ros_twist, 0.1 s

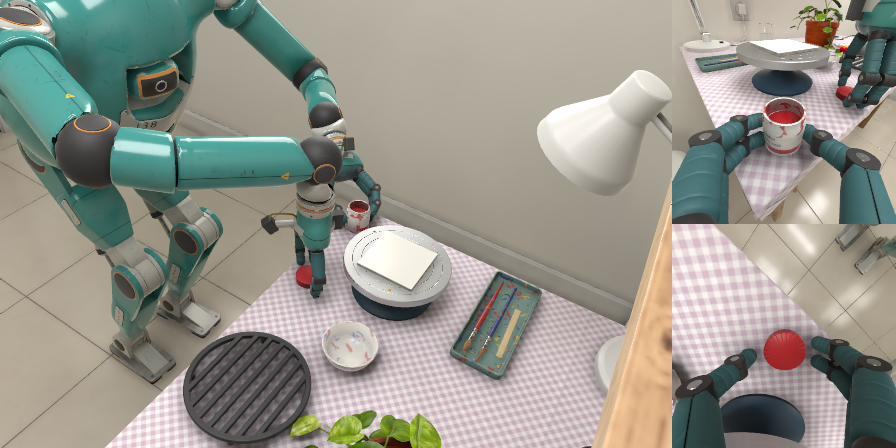R 608 -129 16, 0 1 -100, -71 71 1, 60, tips 0 -39 146, 12 38 146, -12 38 146. L 594 45 24, 72 -60 -35, -64 -77 0, 36, tips 0 26 145, 12 -27 146, -12 -26 146. Camera 965 -706 717, -36 66 -65, 84 53 7

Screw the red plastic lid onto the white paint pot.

right_twist: {linear: {x: -0.001, y: -0.007, z: 0.010}, angular: {x: 0.00, y: 0.00, z: 0.00}}
right_gripper: {position: 0.046}
right_thumb: {thumb_x: 0.000, thumb_y: 0.080, thumb_z: 0.000}
right_index: {index_x: 0.000, index_y: -0.090, index_z: 0.000}
right_middle: {middle_x: 0.000, middle_y: -0.090, middle_z: 0.000}
left_twist: {linear: {x: 0.000, y: 0.000, z: 0.000}, angular: {x: 0.00, y: 0.00, z: 0.00}}
left_gripper: {position: 0.021}
left_thumb: {thumb_x: 0.000, thumb_y: 0.000, thumb_z: 0.000}
left_index: {index_x: 0.000, index_y: 0.000, index_z: 0.000}
left_middle: {middle_x: 0.000, middle_y: 0.000, middle_z: 0.000}
